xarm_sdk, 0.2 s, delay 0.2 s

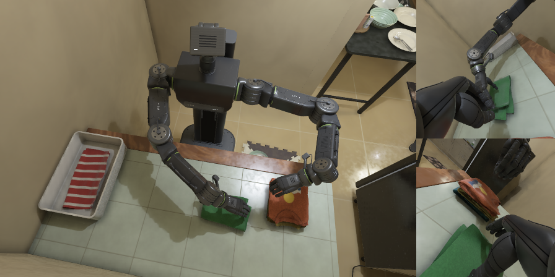R 543 222 917, 1 13 -99, 3 99 13, 81, tips 13 -11 103, 18 89 104, 3 90 105, -10 90 102, -23 87 86. L 463 354 1021, 10 -25 -96, -40 88 -27, 6, tips 12 -30 104, 18 -48 105, 3 -49 105, -11 -49 102, -23 -51 92. Base. Camera 760 122 1909, -46 -7 -89, -18 98 2
right.set_servo_cartesian([543.1, 222.4, 916.6, 172.4, 0.1, 178.0])
right.set_gripper_position(850)
right.move_thumb(12.9, -10.7, 103.0)
right.move_index(17.7, 89.4, 104.1)
right.move_middle(3.0, 89.9, 105.1)
right.move_ring(-10.3, 90.2, 101.9)
right.move_little(-23.3, 87.1, 86.2)
left.set_servo_cartesian([462.8, 354.4, 1020.8, -164.5, -0.5, -155.6])
left.set_gripper_position(62)
left.move_thumb(12.3, -30.1, 104.1)
left.move_index(17.6, -48.4, 105.2)
left.move_middle(3.2, -48.8, 105.4)
left.move_ring(-10.5, -48.9, 102.3)
left.move_little(-23.4, -51.1, 92.1)
base.move(0.0, 0.0, 0.0)

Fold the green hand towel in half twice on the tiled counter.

right.set_servo_cartesian([542.7, 227.3, 922.2, 169.9, 0.3, 178.0])
right.move_thumb(13.0, -10.9, 103.0)
right.move_index(17.6, 90.3, 103.5)
right.move_middle(3.0, 90.1, 105.1)
right.move_ring(-10.2, 90.2, 101.9)
right.move_little(-23.1, 88.0, 85.5)
left.set_servo_cartesian([462.8, 354.2, 1020.8, -164.5, -0.5, -155.6])
left.set_gripper_position(65)
left.move_thumb(12.1, -30.1, 104.1)
left.move_middle(3.2, -48.3, 105.5)
left.move_ring(-10.5, -49.0, 102.4)
left.move_little(-23.4, -51.2, 92.0)
base.move(-0.2, 0.1, 0.0)
